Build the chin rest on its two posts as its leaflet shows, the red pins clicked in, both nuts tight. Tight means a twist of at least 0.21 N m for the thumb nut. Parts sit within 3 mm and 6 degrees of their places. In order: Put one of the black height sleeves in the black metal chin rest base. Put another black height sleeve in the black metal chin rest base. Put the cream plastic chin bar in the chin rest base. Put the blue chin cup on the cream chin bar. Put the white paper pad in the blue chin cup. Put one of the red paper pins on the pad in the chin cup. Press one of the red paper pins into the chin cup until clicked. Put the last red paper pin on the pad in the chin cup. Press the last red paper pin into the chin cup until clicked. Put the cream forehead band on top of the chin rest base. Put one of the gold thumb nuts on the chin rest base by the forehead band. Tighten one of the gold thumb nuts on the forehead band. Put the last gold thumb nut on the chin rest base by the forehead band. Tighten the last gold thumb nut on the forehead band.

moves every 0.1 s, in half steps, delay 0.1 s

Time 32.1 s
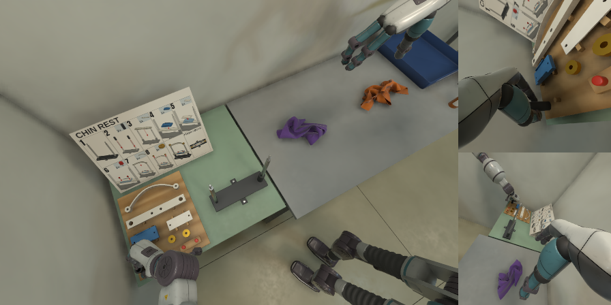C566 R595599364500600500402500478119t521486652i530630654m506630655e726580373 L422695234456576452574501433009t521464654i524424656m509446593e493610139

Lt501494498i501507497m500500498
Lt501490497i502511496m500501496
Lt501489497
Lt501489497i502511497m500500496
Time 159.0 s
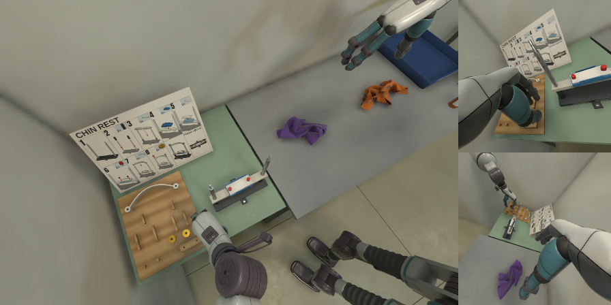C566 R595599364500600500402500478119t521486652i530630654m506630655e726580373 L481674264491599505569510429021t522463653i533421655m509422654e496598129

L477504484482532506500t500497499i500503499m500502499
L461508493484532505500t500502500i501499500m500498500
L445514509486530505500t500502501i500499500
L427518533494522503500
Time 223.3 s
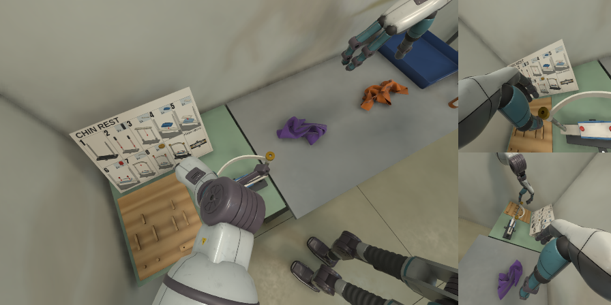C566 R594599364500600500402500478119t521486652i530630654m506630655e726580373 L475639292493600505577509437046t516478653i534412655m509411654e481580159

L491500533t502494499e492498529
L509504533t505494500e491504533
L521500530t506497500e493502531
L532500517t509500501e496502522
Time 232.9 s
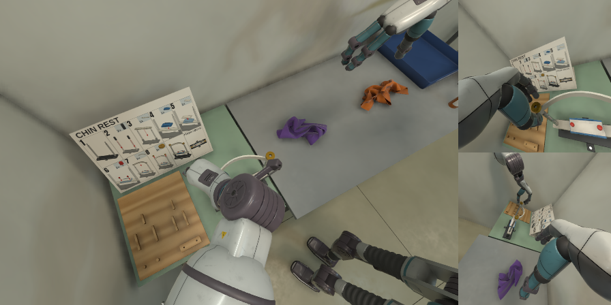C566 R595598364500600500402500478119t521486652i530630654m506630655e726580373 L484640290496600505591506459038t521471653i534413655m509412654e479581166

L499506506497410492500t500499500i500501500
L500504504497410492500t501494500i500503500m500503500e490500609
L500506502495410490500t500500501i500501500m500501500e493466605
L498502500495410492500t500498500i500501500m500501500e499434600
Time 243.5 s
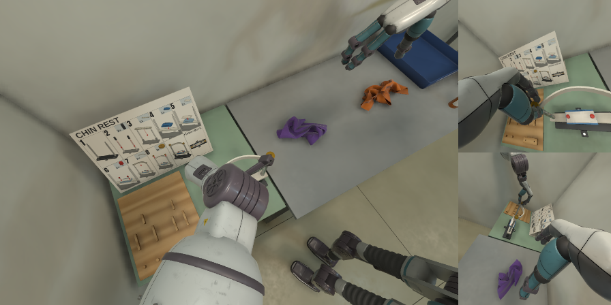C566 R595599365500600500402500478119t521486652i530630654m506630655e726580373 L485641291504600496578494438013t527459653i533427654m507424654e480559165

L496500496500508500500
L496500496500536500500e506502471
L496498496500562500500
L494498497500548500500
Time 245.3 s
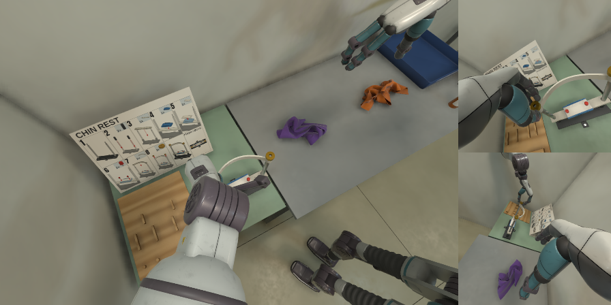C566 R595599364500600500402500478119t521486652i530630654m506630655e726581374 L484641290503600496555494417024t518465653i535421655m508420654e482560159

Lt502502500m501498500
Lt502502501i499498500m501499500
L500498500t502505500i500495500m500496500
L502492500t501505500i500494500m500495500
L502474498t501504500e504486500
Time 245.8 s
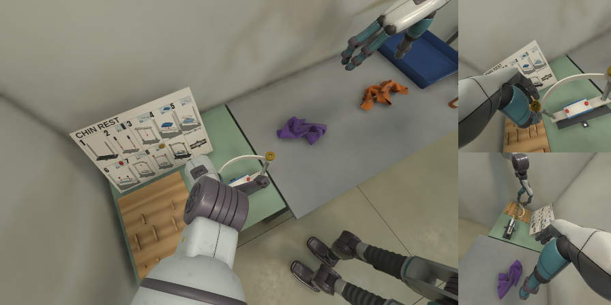C566 R595599364500600500402500478119t521486652i530630654m506630655e726581374 L484641290503600495555494417034t521469653i534415655m509415654e482560159

L503456492t500501500i499500500m500499500e509476487
Re504492498 L514446473500498502500t500503500i500498500m500497500
L527446447502496502500t500506500i500494500m500494500
L539462422502496502500t500510500i500490500m500491500e527510419
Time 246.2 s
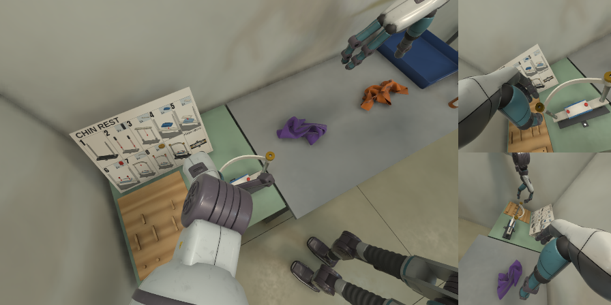C566 R595599365500600500402500478119t521486652i530630654m506630655e726580373 L486631286502600496556495417041t521472653i534411655m509411654e484558151

L541458416504494502500t500511500i500489500m500489500e536504406
L543472416502494502500t500512500i500489500m500489500
L538478426502496502500t500512500i500489500m500489500
L529484443500496500500m500492500
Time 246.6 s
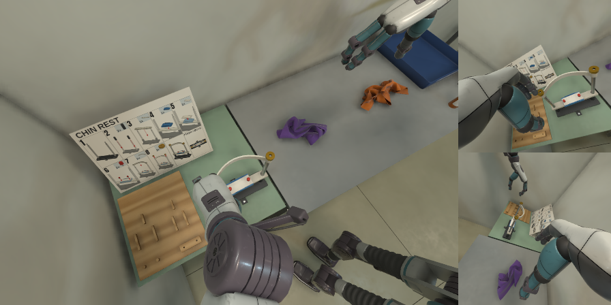C566 R595598364500600500402500478119t521486652i530630654m506630655e727579373 L495624269500600499559499419067t521486653i534398655m509398654e492561132

L521486460
L510492479
L503498494
hold
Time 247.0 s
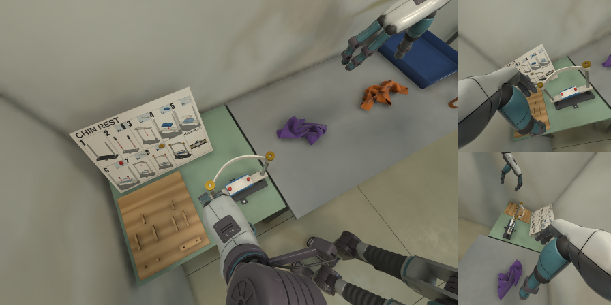C566 R595599364500600500402500478119t521486652i530630654m506630655e727579373 L499621262500600500560500420079t521492653i534392655m509392654e495563127

L500502500500500500500
hold
hold
hold
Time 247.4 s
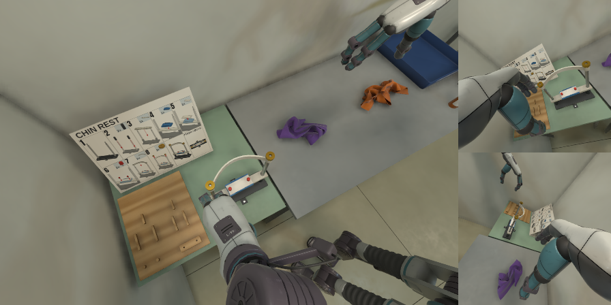C566 R595599364500600500402500478119t521486652i530630654m506630655e726579373 L499622262500600500560499420079t521492653i534392655m509392654e496563127

hold
hold
hold
hold
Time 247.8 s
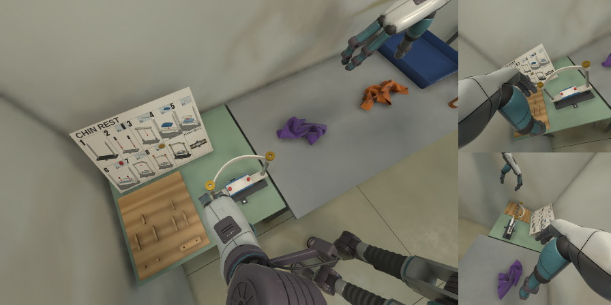C566 R595599364500600500402500478119t521486652i530630654m506630655e726579373 L499622262500600500560499420079t521492653i534392655m509392654e496563127

hold
hold
hold
hold
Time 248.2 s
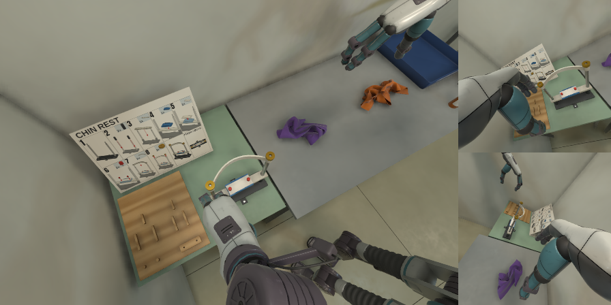C566 R595599364500600500402500478119t521486652i530630654m506630655e726579373 L499622262500600500560499420079t521492653i534392655m509392654e496563127

done
